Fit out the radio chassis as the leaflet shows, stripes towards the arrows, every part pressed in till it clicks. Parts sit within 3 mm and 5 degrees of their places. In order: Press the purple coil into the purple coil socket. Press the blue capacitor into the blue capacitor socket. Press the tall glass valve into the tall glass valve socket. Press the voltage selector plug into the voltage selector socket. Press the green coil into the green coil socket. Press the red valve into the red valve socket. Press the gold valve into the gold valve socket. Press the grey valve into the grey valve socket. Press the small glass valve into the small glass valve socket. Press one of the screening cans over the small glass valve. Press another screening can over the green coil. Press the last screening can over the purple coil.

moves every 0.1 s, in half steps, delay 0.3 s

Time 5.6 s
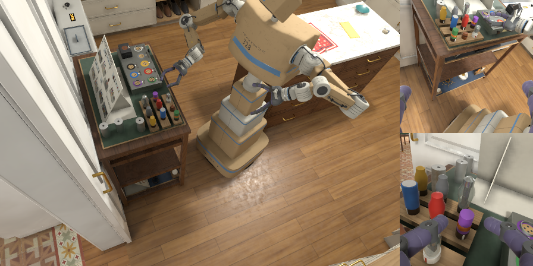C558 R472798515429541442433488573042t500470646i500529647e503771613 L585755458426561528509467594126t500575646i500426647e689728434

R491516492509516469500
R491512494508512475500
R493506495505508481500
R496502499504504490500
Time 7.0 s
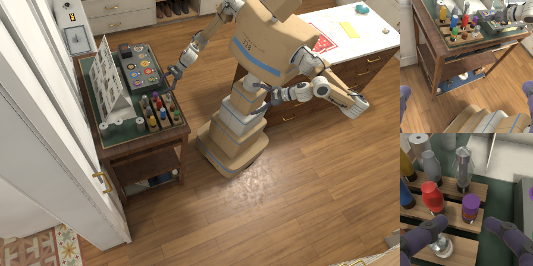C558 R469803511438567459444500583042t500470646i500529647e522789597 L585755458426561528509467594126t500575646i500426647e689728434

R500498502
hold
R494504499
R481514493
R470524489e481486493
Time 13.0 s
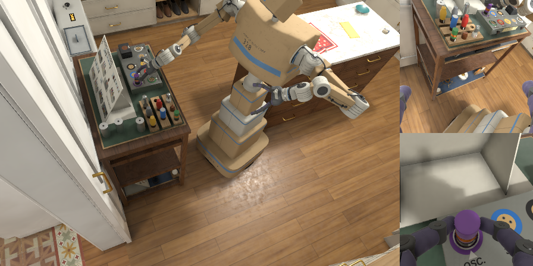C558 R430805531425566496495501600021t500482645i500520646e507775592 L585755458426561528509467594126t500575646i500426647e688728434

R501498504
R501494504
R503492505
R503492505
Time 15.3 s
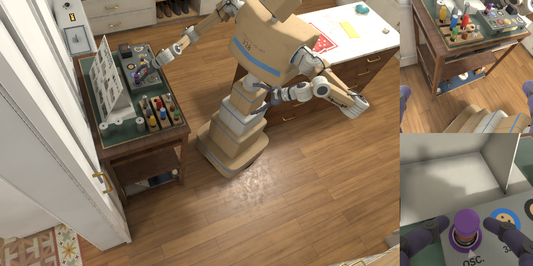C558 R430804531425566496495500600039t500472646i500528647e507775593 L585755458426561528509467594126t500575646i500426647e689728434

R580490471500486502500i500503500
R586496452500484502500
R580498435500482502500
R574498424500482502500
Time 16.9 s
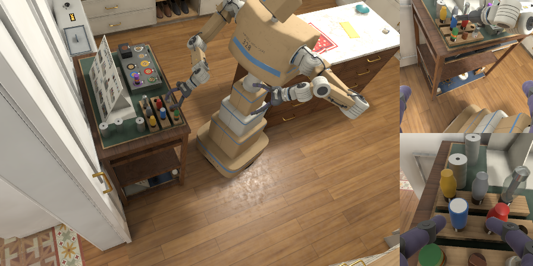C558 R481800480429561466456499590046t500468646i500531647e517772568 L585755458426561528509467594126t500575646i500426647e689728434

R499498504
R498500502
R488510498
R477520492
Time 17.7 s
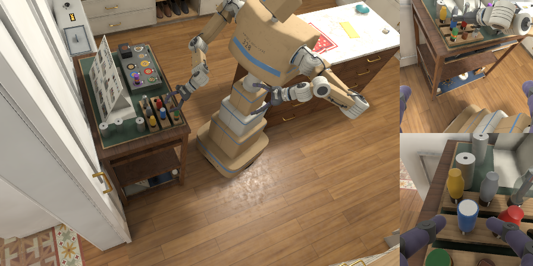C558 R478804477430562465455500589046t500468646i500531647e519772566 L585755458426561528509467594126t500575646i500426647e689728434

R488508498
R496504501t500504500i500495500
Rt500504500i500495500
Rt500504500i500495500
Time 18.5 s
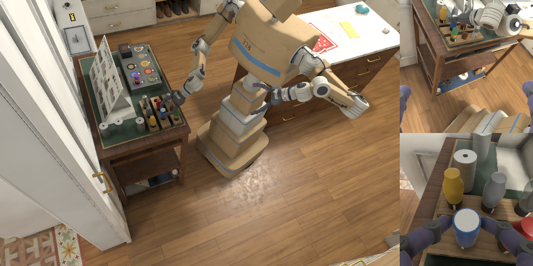C558 R472809475429562465455500589030t500476646i500523647e522773563 L585755458426561528509467594126t500575646i500426647e689728434

Rt500524489i500463480
Rt500533482i500451467
Ri500453469
Ri500452469
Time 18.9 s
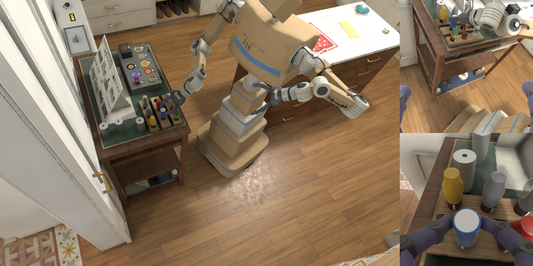C558 R472809474429562465456500590025t500479645i500521646e522772563 L585755458426561528509467594126t500575646i500426647e689728434

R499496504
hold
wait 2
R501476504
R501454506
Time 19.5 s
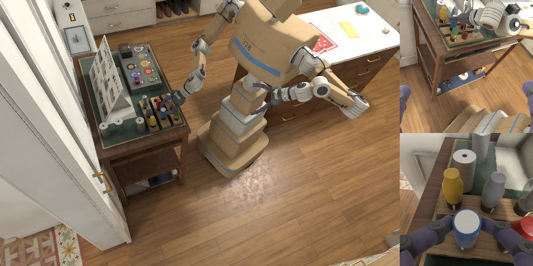C558 R472809475429562465456500590024t500480645i500520646e522772563 L585755458426561528509467594126t500575646i500426647e689728434

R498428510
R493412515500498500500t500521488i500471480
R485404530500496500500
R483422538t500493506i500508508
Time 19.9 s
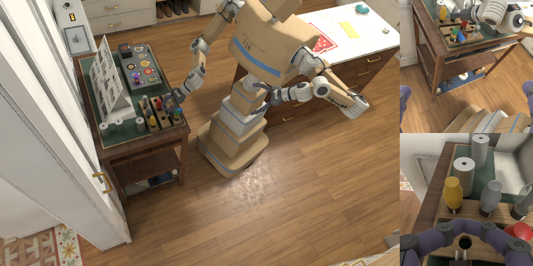C558 R472801475429562465456500590000t500492640i500502639e520771563 L585755458426561528509467594126t500575646i500426647e689728434

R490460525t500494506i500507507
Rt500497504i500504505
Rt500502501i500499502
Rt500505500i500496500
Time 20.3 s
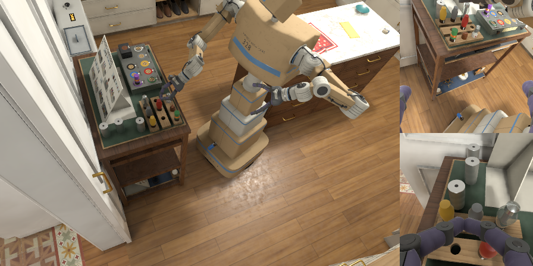C558 R470786480430562463454500589002t500488645i500506645e516770567 L585755459426561528509467594126t500575646i500426647e689728434

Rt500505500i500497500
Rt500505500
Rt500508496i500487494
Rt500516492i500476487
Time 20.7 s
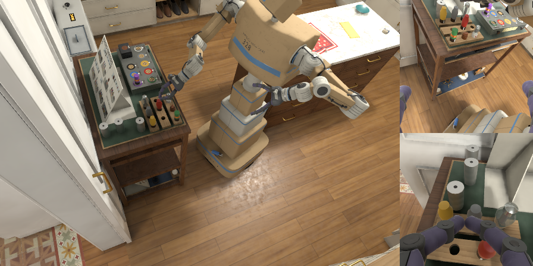C558 R470786480430562464454500589000t500491646i500506647e516770567 L585755458426561528509467594126t500575646i500426647e689728434

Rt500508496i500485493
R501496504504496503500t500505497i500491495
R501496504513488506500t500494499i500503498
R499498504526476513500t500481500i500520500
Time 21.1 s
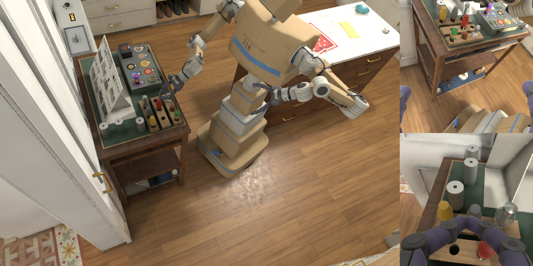C558 R470786480430562464454500589000t500493646i500504647e516770567 L585755458426561528509467594126t500575646i500426647e689728434

R499498504541464521500t500476501i500528501
R499498504552454529500i500523501
R500496502565442534500t500492500
R500496502573434537500
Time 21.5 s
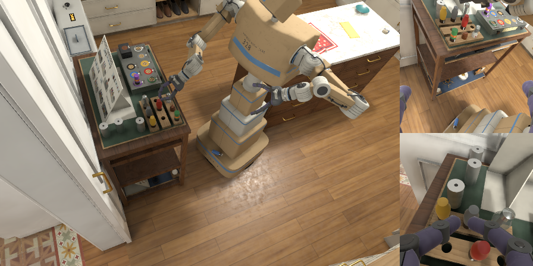C558 R470786480430562464444484581018t500480646i500514646e516769567 L585755458426561528509467594126t500575646i500426647e689728434

R501496504578430540500i500501500
R501496504576432540500t500501500
R499496504576432540500
R499498504576432540500e488468490
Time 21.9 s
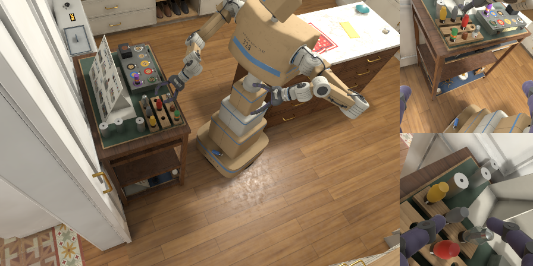C558 R470786480430561464429438532047t500468646i500532647e514767567 L585755458426561528509467594126t500575646i500426647e689728434

R499496504578430540500
R501496504579432538500
R502498502579432538500
R502496502578432540500
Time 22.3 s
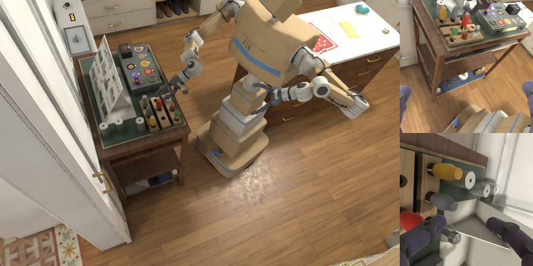C558 R469786480429561464454422458046t500469646i500531647e511763567 L585755458426561528509467594126t500575646i500426647e689728434

R499496504578432540500
R499498504576432540500
R499496504578432540500
R501496506578432540500
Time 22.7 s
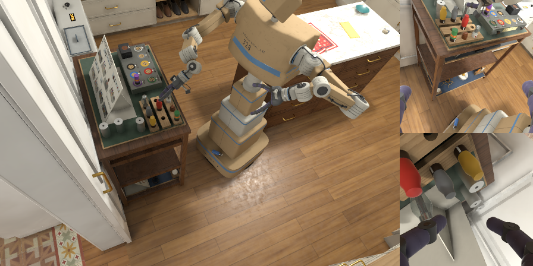C558 R470786480430561464515463408046t500469646i500531647e508753564 L585755458426561528509467594126t500575646i500426647e689728434

R501496504577434538500
R501498504575436537500
R501496504569440536500e507450485
R510496500554450526500
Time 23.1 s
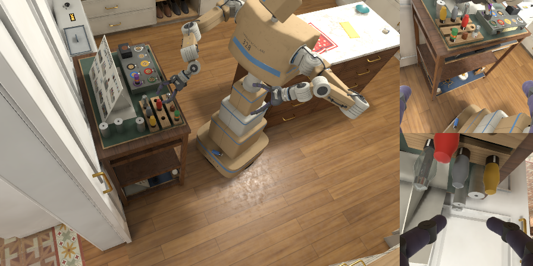C558 R469786480430561463561525425046t500469646i500531647e507743561 L585755458426561528509467594126t500575646i500426647e689728434

R531498487531462507500
R553500477512470490500
R568500473507470481500
R575504477507470481500
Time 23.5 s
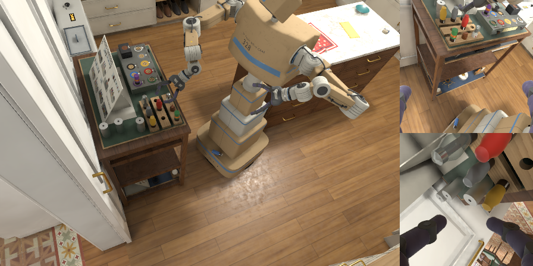C558 R472787479433563462574559468046t500469646i500531647e507735559 L585755458426561528509467594126t500575646i500426647e689728434

R578508481507468481500
R577514487510468479500
R572518492512468480500
R572524496512468480500
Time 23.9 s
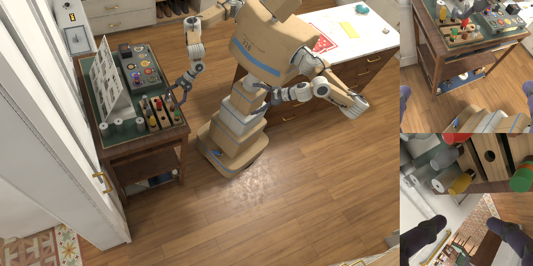C558 R488788473451573453586550489046t500469646i500531647e508734558 L585755458426561528509467594126t500575646i500426647e689728434

R568530504512468480500
R565538511512470480500
R562544517512470480500
R559550521512470480500
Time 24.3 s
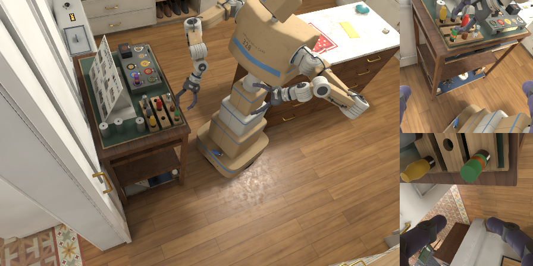C558 R502793471470582450591539510046t500469646i500531647e509735558 L585755458426561528509467594126t500575646i500426647e689728434

R558558526512470478500
R554562530512472478500
R553568536512470478500
R554574542510470477500
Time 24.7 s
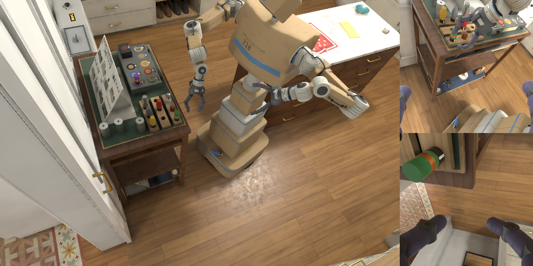C558 R515804474493588454591524533046t500469646i500531647e509740558 L585755458426561528509467594126t500575646i500426647e689728434

R551576545510472477500
R552580552508472475500
R551582556506470477500
R549580559506472477500
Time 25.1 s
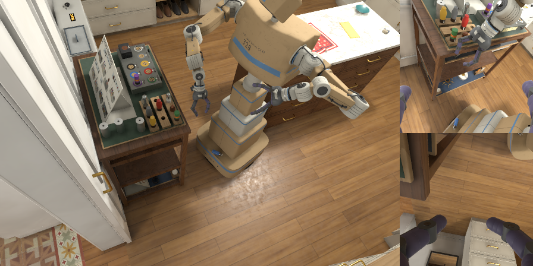C558 R529821482519591464583504555046t500469646i500531647e510750560 L585755458426561528509467594126t500575646i500426647e689728434

R550580564504472476500
R549576566500472478500
R547572569498472479500
R544568571496472479500
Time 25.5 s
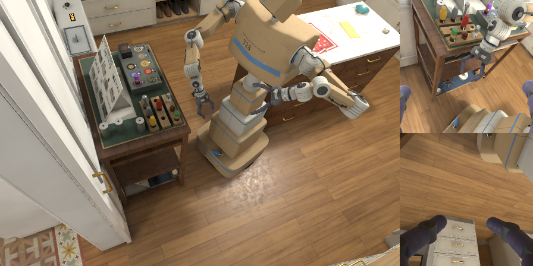C558 R540839494542587474569488571046t500469646i500531647e512760563 L585755458426561528509467594126t500575646i500426647e689728434

R544566573494472479500
R539558568491474482500
R527540553490480486500
R516524537493488491500
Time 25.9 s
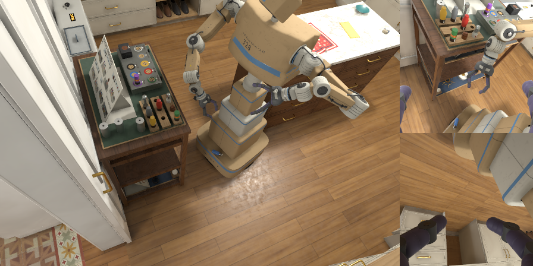C558 R550854508559578482550481585046t500469646i500531647e516769567 L585755458426561528509467594126t500575646i500426647e689728434

R509508520497494495500
hold
hold
hold
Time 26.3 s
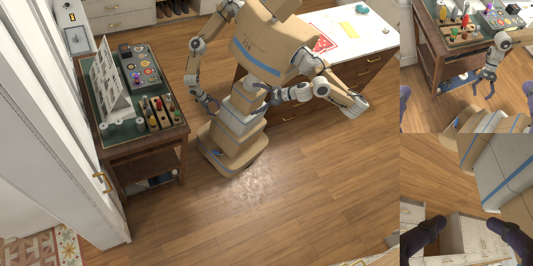C558 R555861516567573485540482590046t500469646i500531647e518773568 L585755458426561528509467594126t500575646i500426647e689728434

R500500502 L501500504
R502506502e503506494 L501506504e496510497
R501512504e500514498 L499512504e494520497
R499518504e498520498 L499518504e494526497
R499524504e498526498 L500524502e496532497
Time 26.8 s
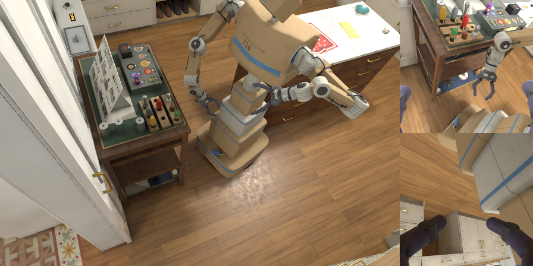C558 R555861516567573485539483590046t500469646i500531647e518774568 L585756458426561528509467594126t500575646i500426647e689729434

R502530502e498534498 L502532502e496540497
R502538502e498540498 L501536504e494544497
R502544502e501544494 L501544504e494550497
R500548502e506544491 L499548504e496550497
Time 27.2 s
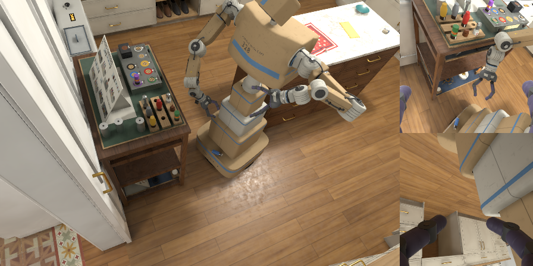C558 R555866516567573485539482590046t500469646i500531647e518778568 L585761458426561528509467594126t500575646i500426647e689733434

R500552502e510546490 L499552504e498548500
R501548504e505546493 L501548504e498546500
R501542504e500544498 L501542504e498546498
R502538502e496542499 L499538504e496546497
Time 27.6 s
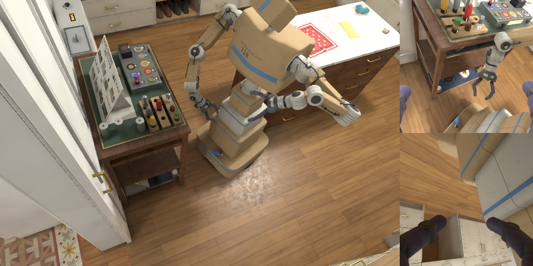C558 R555878516567573485539482590046t500469646i500531647e518789567 L585772458426561528509467594126t500575646i500426647e689745434

R502536502e496542499 L500538502e494546497
R499538504e498542498 L502540502e496546497
R501538504e498540498 L502536502e496542497
R502536502e498540498 L501536504e496540497
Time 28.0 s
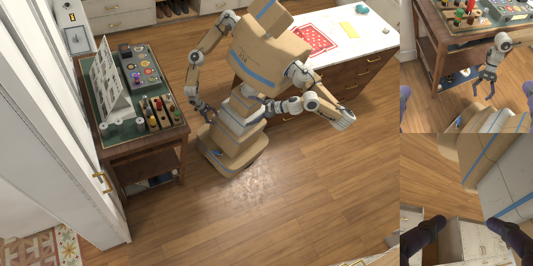C558 R555887516567573485539482590046t500469646i500531647e518799567 L585782458426561528509467594126t500575646i500426647e688755434

R502538502e501540496 L499538504e496542497
R499540504e501542496 L499540504e496544497
R500538502e498540498 L500536502e496542497
R500538502e496542497 L502538502e496542497
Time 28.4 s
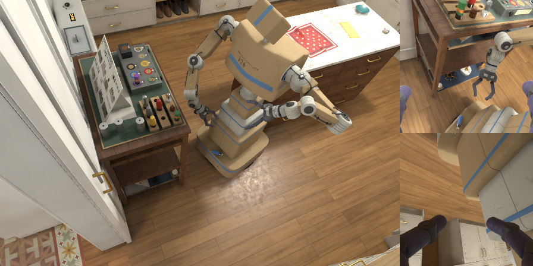C558 R555896516567573485539482590046t500469646i500531647e517807568 L585791458426561528509467594126t500575646i500426647e688764434

R502536502e496540499 L502536502e496542497
R501536504e496540497 L499538504e496542497
R502534502e496538499 L499534504e494540497
R502534502e496540497 L499534504e494542497
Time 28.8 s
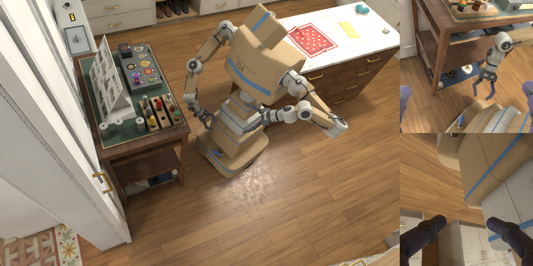C558 R555904516567573485539482590046t500469646i500531647e517814568 L585798458426561528509467594126t500575646i500426647e688770434

R500536502e498540498 L501536504e496542497
R500538502500500500500e499540496 L502538502e498540498
R500538502e496542497 L502538502e498540498
R502536502e494542499 L500536502e496542497
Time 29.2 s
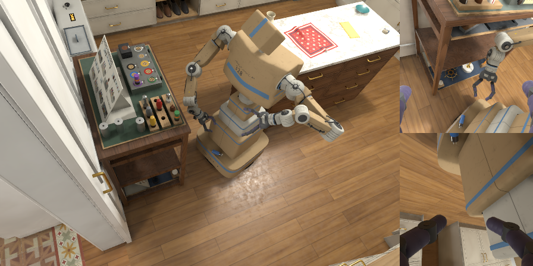C558 R555912516567573485539482590046t500469646i500531647e516822568 L584806458426561528509467594126t500575646i500426647e688779433

R501536504e494542501 L499536504e495544495
R502538502e496544499 L499538504e494544497
R502540502e496544497 L500540502e496542497
R502540502e496544497 L502540502e498542498
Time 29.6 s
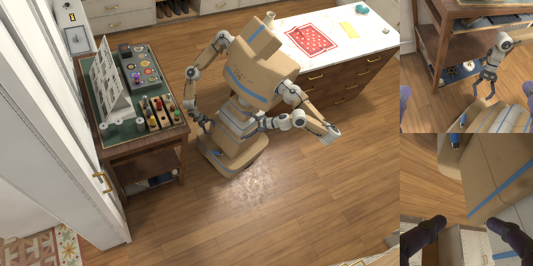C558 R555922516567573485539482590046t500469646i500531647e514834569 L585816458426561528509467594126t500575646i500426647e688790433

R500536502e494542499 L502536502e496540497
R500536502e494542499 L501538504e496542497
R500540502e496544497 L499540504e496542497
R500538502e494542499 L500538502e496542497
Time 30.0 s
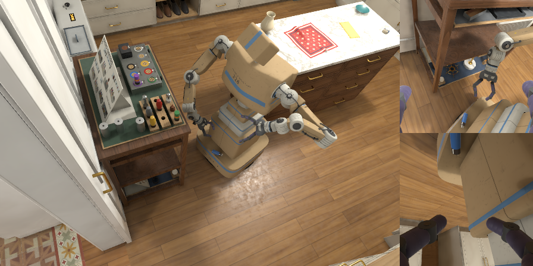C558 R555930516567573485539482590046t500469646i500531647e513843569 L585825458426561528509467594126t500575646i500426647e688798433

R500536502e494542499 L502534502e496540497
R502540502e496544499 L502540502500500498500e496542497
R502536502e494542499 L500542502502500498500e495542495
R502538502e494544499 L498546502502500498500e493544495
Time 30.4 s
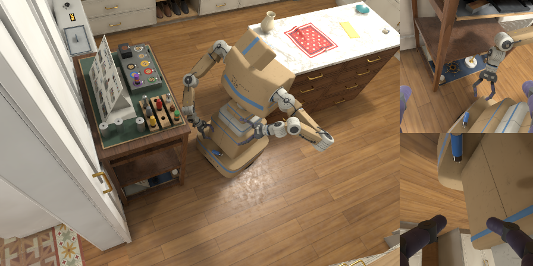C558 R555939516567573485539482590046t500469646i500531647e511852569 L585833458426561528509467594126t500575646i500426647e689807433

R500536502e494544499 L498546500503500496500e491546492
R500536502e494542499 L498546500e491544492
R500538502e494542499 L498548500503500496500e491544492
R500538502e494542497 L498548500503500496500e491544492
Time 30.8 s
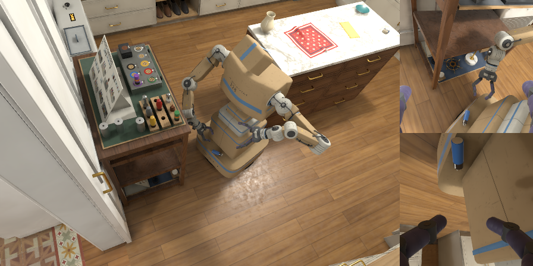C558 R555948516567573485539482590046t500469646i500531647e510861570 L584843458427562529508466594126t500575646i500426647e688815432

R500534500e492542499 L498546500503500496500e491544492
R500530500e489542502 L498542502e489546492
R502524502e487540504 L500534502502500498500e489546492
R500518502e491528503 L500524502e491534492
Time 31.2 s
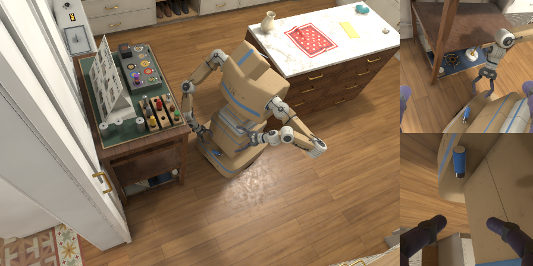C558 R555956516567573485539482590046t500469646i500531647e508870570 L584854458429563531507464593126t500575646i500426647e687824431

R498510500e496516499 L500514502e493520495
L500506502e496510497
Le496506497
hold
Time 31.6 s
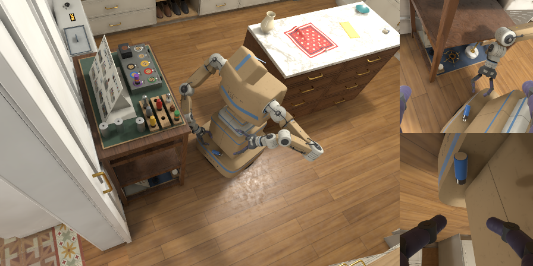C558 R555960516567573485540482590046t500469646i500531647e506876571 L583860457429564531507463592126t500575646i500426647e686831430

hold
hold
R502502502 L502500502500500498500
R502510502e500514498 L502510502e493514495
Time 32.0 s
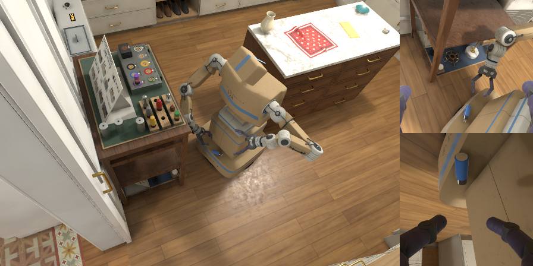C558 R555960516567573485539482590046t500469646i500531647e506877571 L583860457429564531507463592126t500575646i500426647e686831430

R503526505e498530500 L500528502500500498500e493530495
R503542505e498544498 L498550500503500496500e493544495
R502552502e501550494 L496566499505500497500e491548492
R500548500e499550496 L496564499505500497500e491548492
R500538502500500500500e494546499 L498552500503500496500e489546492
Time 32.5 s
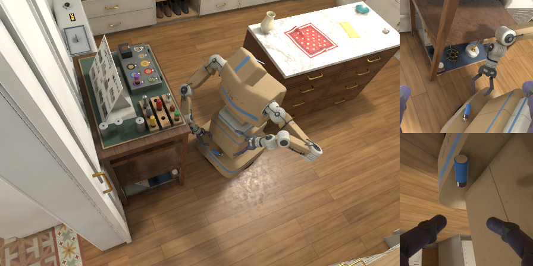C558 R555965517567573485539482590046t500469646i500531647e506882571 L583865457430565532507462592126t500575646i500426647e685836430

R500536502e494544499 L500550500503500496500e489546492
R502538502e494546499 L500552500503500494500e489548492
R502538500e494548499 L498554500503500494500e488548490
R498538500e492548501 L498554500503500496500e488550490
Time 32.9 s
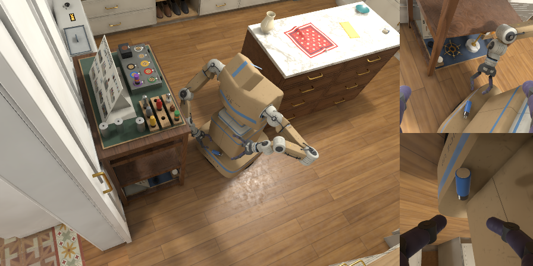C558 R555975517567573485539482590046t500469646i500531647e505892571 L582878457432565534506459591126t500575646i500426647e684845428

R498534500e489546502 L498548500503500496500e489550492
R498522500e485540503 L500532500503500496500e489544492
R498508500e491522503 L500514502
R498498500e498504500
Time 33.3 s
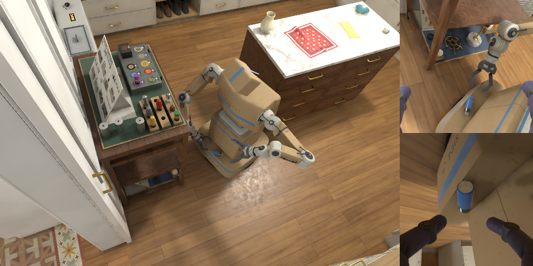C558 R555984517567573485539482590046t500469646i500531647e503902572 L582891456435567536504456590126t500575646i500426647e682855427

hold
hold
hold
R508510499496494501500
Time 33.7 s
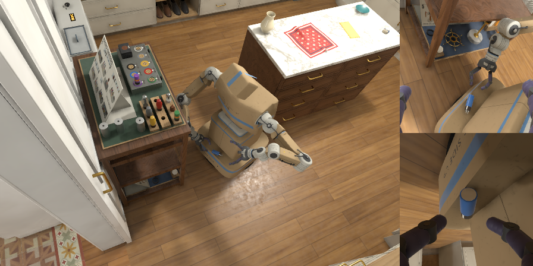C558 R555985516567573485539482590046t500469646i500531647e502905572 L582894456435567536504456590126t500575646i500426647e681858426

R517522497492488501500
R523530496492486501500
R527534497491484503500
R529536495493486503500
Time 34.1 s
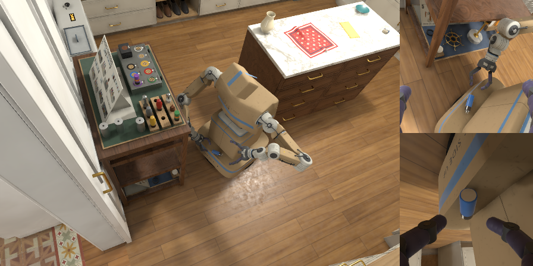C558 R556987516567573486537484592046t500469646i500531647e503906570 L582894456435567536504456589126t500575646i500426647e681858426

R529536495494488501500
R527530497496492499500
R523524498496496501500
R516516499498498502500
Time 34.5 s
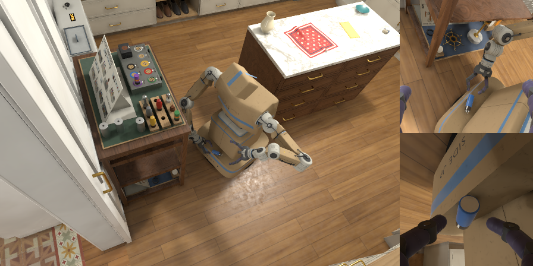C558 R562995515568573489527489596046t500469646i500531647e511908563 L582894456435567536504456589126t500575646i500426647e681858426

R510508500
hold
Rt500505500i500495500
R500498502
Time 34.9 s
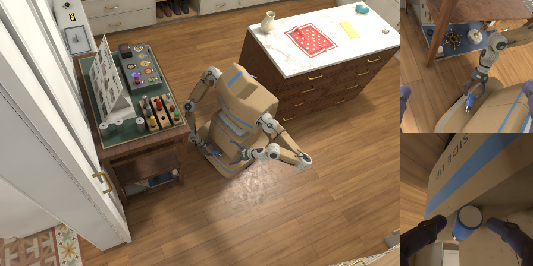C558 R565999514568572490524491597046t500469646i500531647e515910560 L582894456435567536504456589126t500575646i500426647e681858426

Rt500505500i500495500
Rt500505500i500495500
Rt500505500i500495500
Rt500505500i500501500
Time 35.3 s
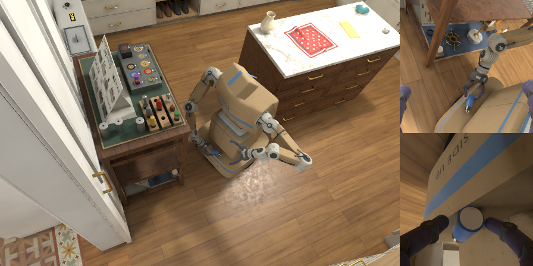C558 R566999514568572490524491597038t500473646i500528647e516910560 L582894456435567536504456589126t500575646i500426647e681858426

Rt500505500
Rt500512496i500480494
Rt500524489i500461482
Rt500532481i500450469
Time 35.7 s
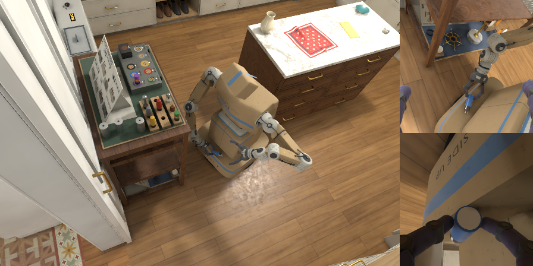C558 R566999514568573490524491597030t500478646i500525647e516910560 L582894456435567536504455589126t500575646i500426647e681858426

Ri500453471
R500498500t500533480i500452470
Rt500533481
hold
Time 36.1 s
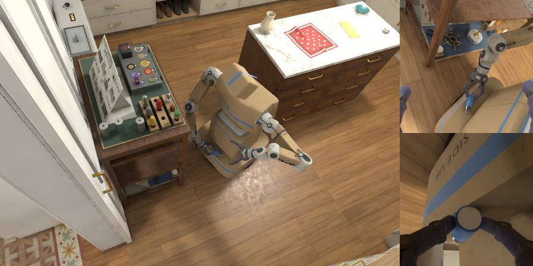C558 R566999514568573490524491597024t500482645i500522646e516910560 L582894456435567536504455589126t500575646i500426647e681858426

hold
R496486499
R492474499
R484460499
